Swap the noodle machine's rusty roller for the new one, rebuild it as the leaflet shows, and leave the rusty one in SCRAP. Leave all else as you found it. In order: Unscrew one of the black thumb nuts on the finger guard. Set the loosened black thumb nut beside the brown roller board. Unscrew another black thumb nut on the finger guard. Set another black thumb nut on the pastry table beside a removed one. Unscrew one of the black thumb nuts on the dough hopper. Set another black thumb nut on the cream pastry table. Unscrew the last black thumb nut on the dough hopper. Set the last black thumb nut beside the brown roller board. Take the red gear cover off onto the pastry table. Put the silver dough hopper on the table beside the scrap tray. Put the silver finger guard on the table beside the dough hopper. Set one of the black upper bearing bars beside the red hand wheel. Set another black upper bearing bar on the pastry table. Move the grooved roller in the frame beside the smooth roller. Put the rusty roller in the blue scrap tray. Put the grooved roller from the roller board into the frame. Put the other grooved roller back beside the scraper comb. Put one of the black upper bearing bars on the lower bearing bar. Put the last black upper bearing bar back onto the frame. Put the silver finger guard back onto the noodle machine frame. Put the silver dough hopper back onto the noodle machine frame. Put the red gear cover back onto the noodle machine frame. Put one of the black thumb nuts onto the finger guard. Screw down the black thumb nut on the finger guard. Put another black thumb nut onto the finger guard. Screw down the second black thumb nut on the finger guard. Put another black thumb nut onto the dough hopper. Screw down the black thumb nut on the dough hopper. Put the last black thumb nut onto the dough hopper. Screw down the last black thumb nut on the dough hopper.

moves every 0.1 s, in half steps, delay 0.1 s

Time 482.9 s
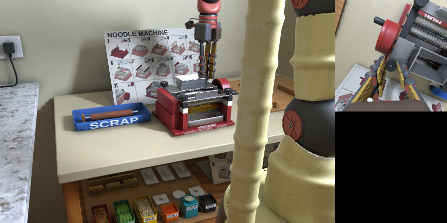C523 R532578522500600499428499431026e556467429

R500498500500522500500
R501498497500462500500
R502498499501416502500
R503496497501392502500
R503496497501388502500
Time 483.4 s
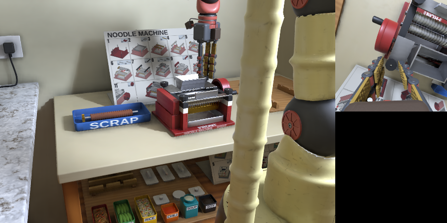C523 R532578522500600500439500421034e556467428

R501496497500388500500
R502496499500388500500
R502498499498388501500
R502498499499390503500
R501498497501390502500
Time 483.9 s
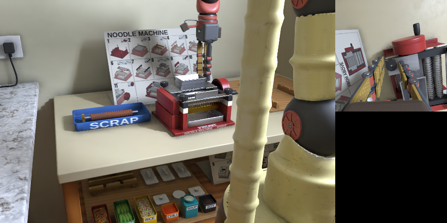C523 R532578522500600499540499408034e556467429

R501496497501388502500
R501496497501388502500
R502496499500388500487
R504498499500388500500
R502496499500396500500
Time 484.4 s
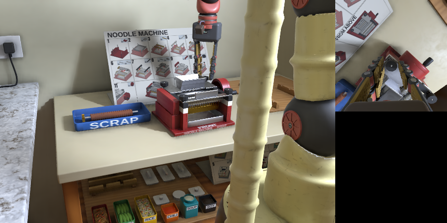C523 R532578522501600500596500472034e556467428

R501496497499432503500
hold
R503498497500494500500
hold
hold
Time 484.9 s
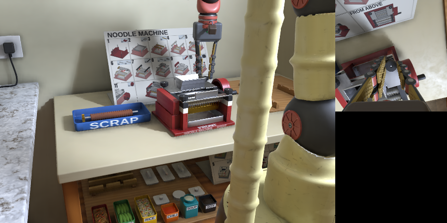C523 R532578522500600500599500512026e556467428

hold
hold
R501498497500544500500
R501498497500586500500
R501498497499610498500
R501498497499612498500
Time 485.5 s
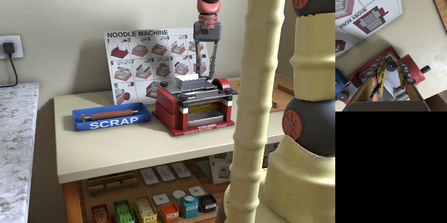C523 R532578522500600500597500475026e556467428

R501498497499612498500
R501498497500612500500
R499498498500612500500
R499498498499612498500
R499498498499612498500
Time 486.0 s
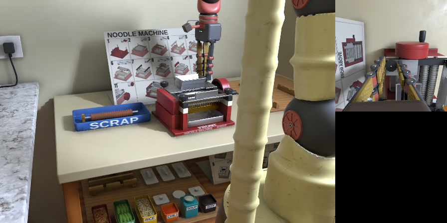C523 R533578522500600500534500406026e556467429

R499498498499612498500
R499498498502612499500
R500498500502612499514
R498498501502612499508
R500498500500604500500
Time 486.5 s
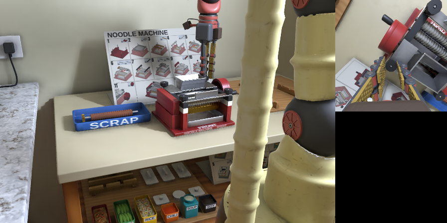C523 R533578522500600500442500419026e556467428

R500498500500568500500
R500496500500522500500
R502494499502462499500
R501494497500416500500
R503496497501392502500
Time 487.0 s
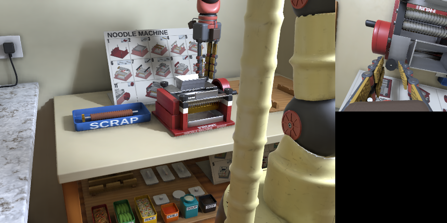C523 R532578522500600500425500433034e556467429

R502498499501388502500
R502498499501390502500
R501498497500388500500
R501496497500388500500
R501496497501388502500
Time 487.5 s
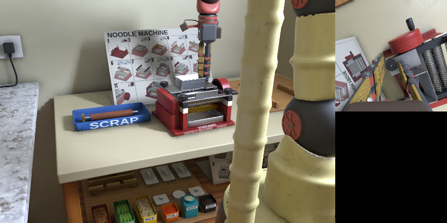C523 R532578522500600500512500401034e556467429

R502496499499390503500
R504498499499390503500
R502498499500388500500
R501496497501388502487
R501496497501388502500
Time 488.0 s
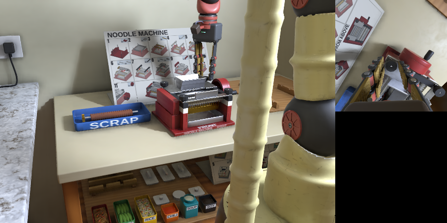C523 R532578522500600500593500462034e556467428

R504496499501396502500
R502498499500432500500
R502496499500478500500
R501498497500538500500
R501496497502582499500
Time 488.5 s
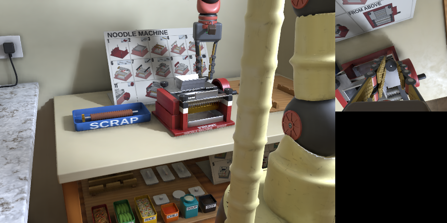C523 R532578522500600500600500501026e556467428

R501496497499606498500
R501496497499612498500
R501496497499612498500
R501496497501612497500
R499496498499612498500
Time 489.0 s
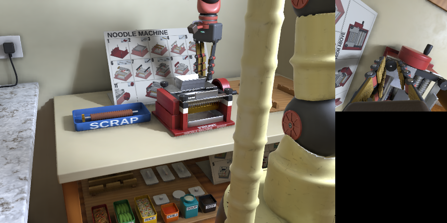C523 R532578522500600500567500426026e556467428

R499496498499612498500
R500496500500612500500
R500496500500612500500
R500498500499612498500
R500498500499612498514
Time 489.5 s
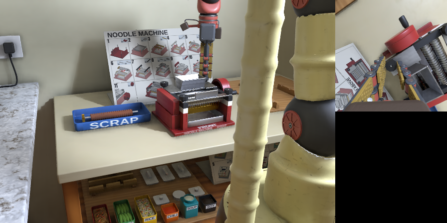C523 R532578522500600500468500405026e556467429

R500498500499612498508
R500498500502604499500
R500498500502568499500
R500498500502522499500
R500496500500462500500
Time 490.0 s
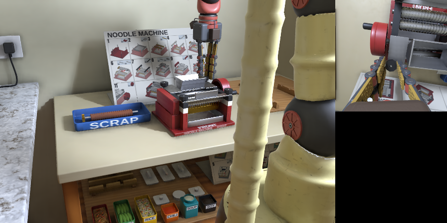C523 R532578522500600500415500447026e556467429

R500496500501416502500
R502498499501392502500
R503498497501388502500
R503496497501388502500
R501496497501388502500
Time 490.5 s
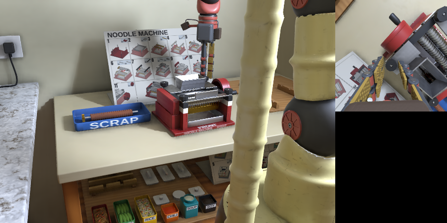C523 R532578522500600500483500401034e556467429

R502496499500388500500
R502498499500388500500
R502496499501390502500
R501498497501390502500
R501496497501388502500
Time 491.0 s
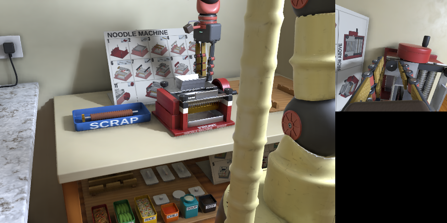C523 R532578522500600500564500423034e556467429

R501498497500388500487
R502496499500388500500
R502496499500396500500
R502496499498432501500
R503498497500472500500
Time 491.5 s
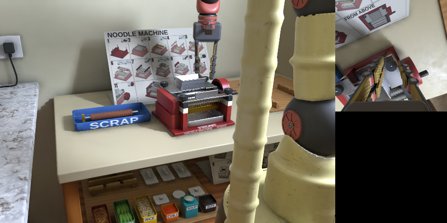C523 R532578522501600500600499506034e556467428

R503498497500494500500
hold
hold
hold
hold
R501496497500544500500
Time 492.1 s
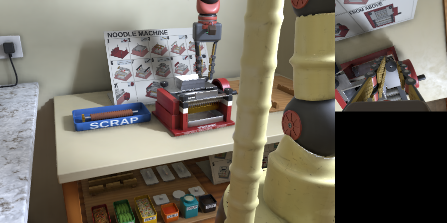C523 R532578522501600500599499512026e556467428

R501496497500588500500
R501496497500612500500
R501496497500612500500
R501496497500612500500
R499496498499612498500
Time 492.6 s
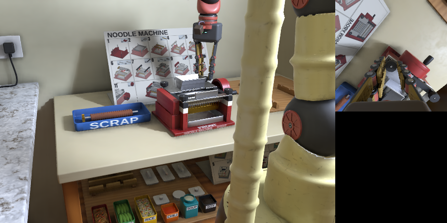C523 R533578522500600500586500448026e556467428

R499496498499612498500
R499496498499612498500
R499496498500612500500
R499496498500612500500
R499496498500612500500
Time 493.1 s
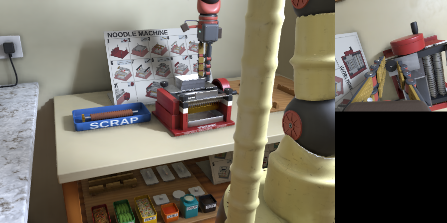C523 R533578522500600500496500400026e556467429

R498496501499612498514
R498496501499612498508
R498496501501604497500
R500496500502568499500
R500496500503522501500
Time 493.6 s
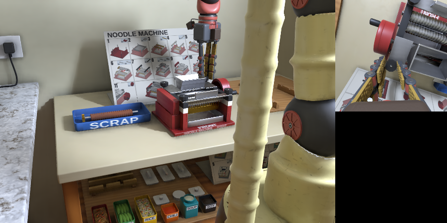C523 R532578522500600499418500443026e556467429

R502496499501462502500
R504496499500416500500
R504496499500392500500
R501498497501388502500
R501498497499388503500
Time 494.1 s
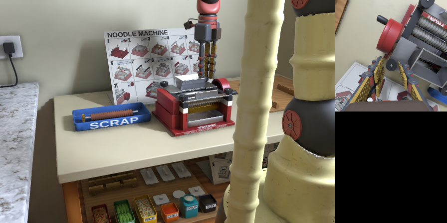C523 R532578522500600500447500415034e556467429

R501496497501388502500
R502496499501390502500
R501496497501390502500
R501498497500388500500
R502498499500388500500
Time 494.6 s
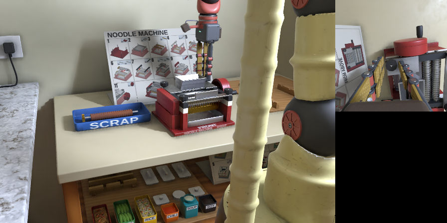C523 R532578522500600500540500408034e556467428

R502498499500388500500
R502496499499388503487
R501496497501388502500
R503496497501396502500
R503496497500432500500
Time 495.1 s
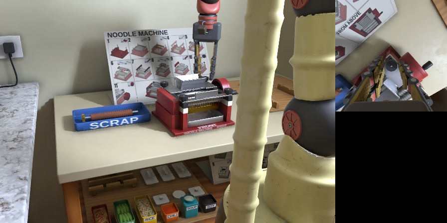C523 R532578522500600500598500481034e556467428

R502498499500478500500
R501498497499538498500
R501498497500582500500
R501498497500608500500
R501498497500612500500
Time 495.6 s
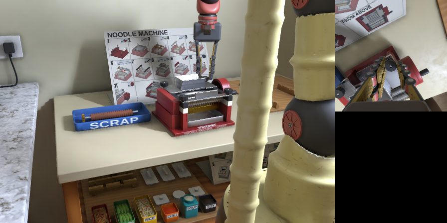C523 R532578522501600500599499484026e556467428

R499498498500612500500
R499498498499612498500
R499498498499612498500
R500498500499612498500
R500498500500612500500
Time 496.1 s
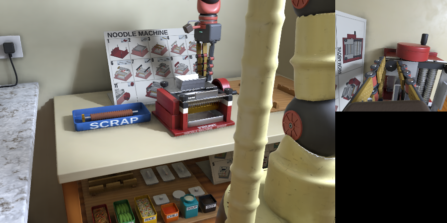C523 R533578522500600500543500410026e556467429

R500498500502612499500
R500498500501612497500
R500498500499612498514
R500498500500612500508
R500498500502604499500
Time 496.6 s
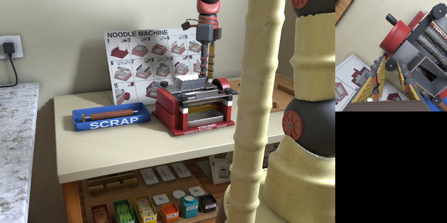C523 R532578522500600499450500413026e556467429

R502498499502568499500
R501496497500522500500
R503494497500462500500
R502496499500416500500
R502496499501392502500
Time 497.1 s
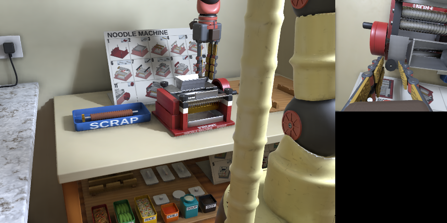C523 R532578522500600500425500433034e556467429

R502498499501388502500
R503496497501388502500
R501496497501388502500
R501496497500390500500
R502498499500390500500
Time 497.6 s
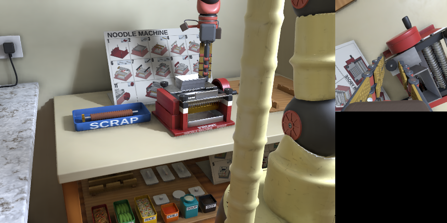C523 R532578522500600500503500400034e556467428

R502498499498388501500
R502496499499388503500
R501496497501388502500
R503496497501388502487
R501498497500388500500
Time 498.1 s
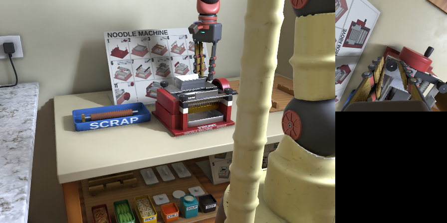C523 R532578522500600500589500454034e556467428

R502498499500396500500
R502498499500432500500
hold
hold
R501496497501500502500
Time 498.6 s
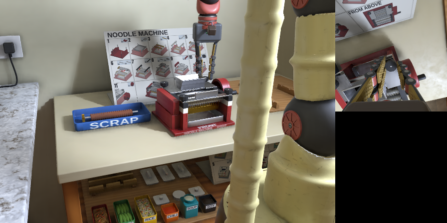C523 R532578522501600500599499511026e556467429

hold
hold
hold
R501496497500538500500
R501496497500578500500
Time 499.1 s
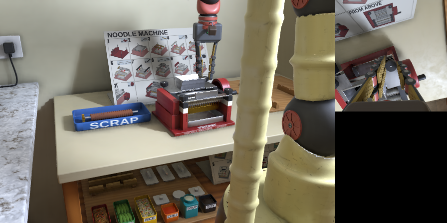C523 R532578522500600500599500510026e556467428

R501496497500600500500
R502496499499596498500
R500496500499576498500
R500496500500552500500
R500496500503538501500
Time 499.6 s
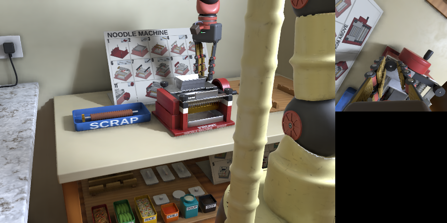C523 R532578522501600499579499438026e556467429

R500496500503534501500
R500496500500534500500
R502496499500534500500
R503496501500532500500
R502496499502526499500
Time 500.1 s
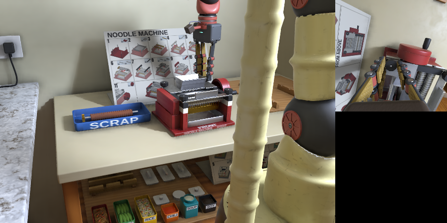C523 R532578522500600499560499420026e556467429

R502496499502524499500
R501496497500492500500
hold
hold
hold
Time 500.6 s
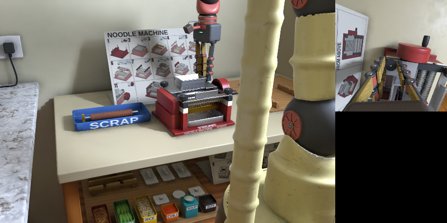C523 R532578522500600499558499418026e556467429

hold
R502496499500498500515
R502496499500498500509
hold
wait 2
R503498497
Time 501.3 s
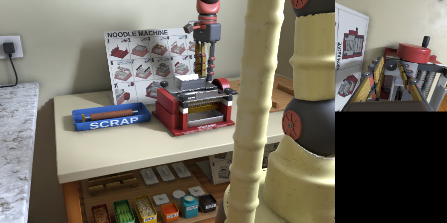C523 R532578522500600499558499419035e556467429

hold
hold
hold
R502480499
R502462499500500500540
R502448499501500502540
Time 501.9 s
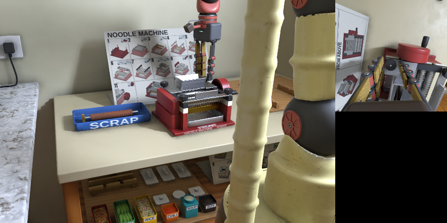C523 R532575522501600499558499419035e556466428

R502450493500498500540
R504446478500490500540
R506442458500476500540
R509434434501452502540
R513428419501432502540
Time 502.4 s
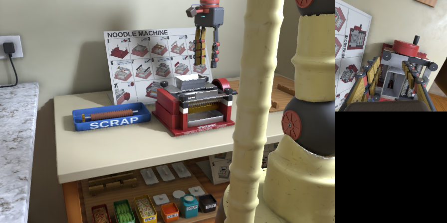C523 R533563517500600500567500426057e557463421

R515428412500420500540
R515430412498418501540
R513436412498422501500
R511440419498434501500
R509452434498456501500
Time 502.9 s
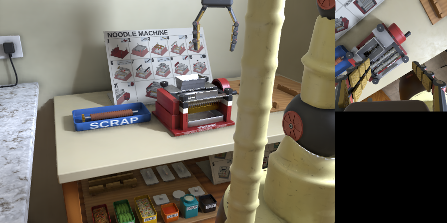C523 R536547495500600501599501483101e563455398

R509466453497478499500
R506484477
R504494492
hold
hold
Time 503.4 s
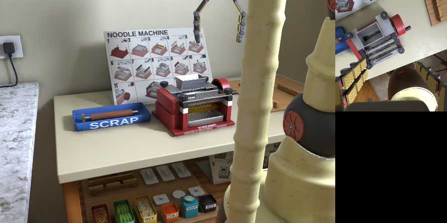C523 R536542487500600500600500498110e565453388

hold
hold
hold
hold
hold
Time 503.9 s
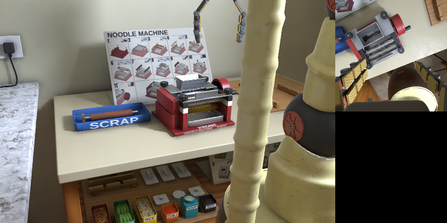C523 R536541487500600500600500498110e565453388

hold
hold
hold
hold
hold
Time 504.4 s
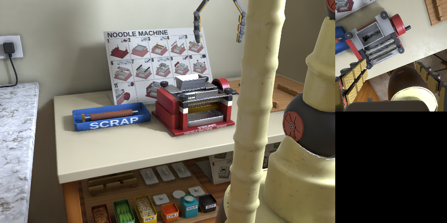C523 R536541487500600500600500498110e565453388

done
